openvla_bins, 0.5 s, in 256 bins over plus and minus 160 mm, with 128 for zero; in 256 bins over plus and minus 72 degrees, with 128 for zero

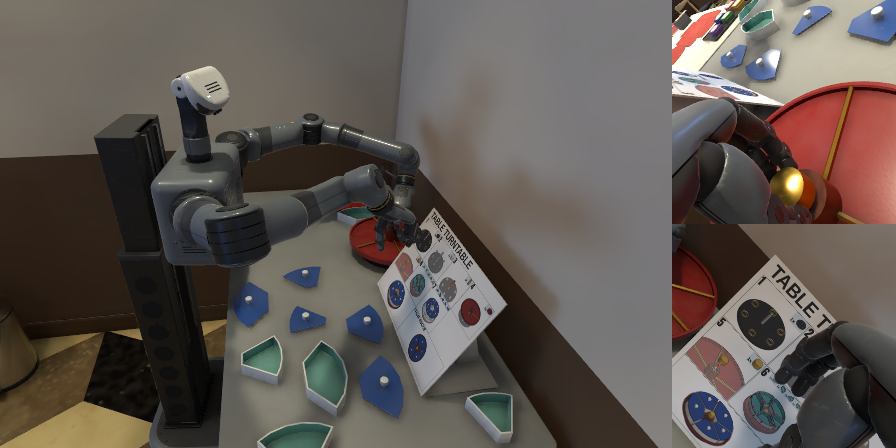R 149 48 1086, -2 86 51, 91 -20 37, 56, tips 17 11 124, 27 83 125, 6 83 125, -13 40 66. L 199 1 1451, -2 86 51, 26 -49 83, 24, tips 18 -23 124, 25 -66 124, 6 -62 124, -14 -43 56. Base. Camera 841, 2 -86 -51

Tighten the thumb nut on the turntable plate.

128 128 128 128 128 128 150 128 128 128 128 128 128 128 128 128 128 128 128 127 128 128 126 158 146 24 126 129 128 128 128 128 128 127 129 128 128 128 128 128 128
